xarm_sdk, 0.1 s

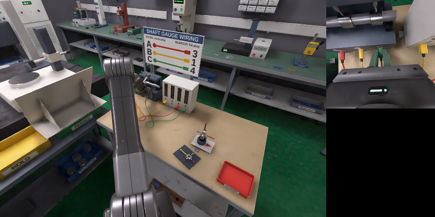R 795 -217 56, 35 -45 -82, -79 -61 0, 12. Base. Camera -88 -26 681, 73 -24 -64, -31 -95 0
arm.set_servo_cartesian([795.2, -217.1, 56.0, 179.8, -34.5, -52.0])
arm.set_gripper_position(96)
base.move(0.0, 0.0, 0.0)

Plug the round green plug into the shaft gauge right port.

arm.set_servo_cartesian([800.6, -222.6, 55.1, 179.9, -35.0, -51.9])
arm.set_gripper_position(1)
